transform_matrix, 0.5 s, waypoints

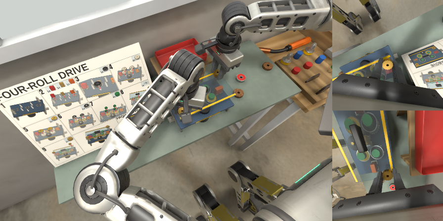R 481 -79 125, 0 0 -100, 100 -6 0, 27. L 416 112 126, 1 0 -100, 69 73 0, 27. Camera 211 267 624, 42 -20 -89, -51 -86 -4
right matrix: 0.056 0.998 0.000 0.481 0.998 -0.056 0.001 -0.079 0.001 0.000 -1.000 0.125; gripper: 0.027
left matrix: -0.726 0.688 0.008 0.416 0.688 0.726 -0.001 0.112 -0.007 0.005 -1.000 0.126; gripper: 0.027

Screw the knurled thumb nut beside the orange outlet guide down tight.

right matrix: 0.238 0.971 0.000 0.480 0.971 -0.238 0.001 -0.080 0.001 0.000 -1.000 0.126; gripper: 0.000
left matrix: -0.582 0.813 0.008 0.416 0.813 0.582 0.007 0.111 0.001 0.011 -1.000 0.126; gripper: 0.000
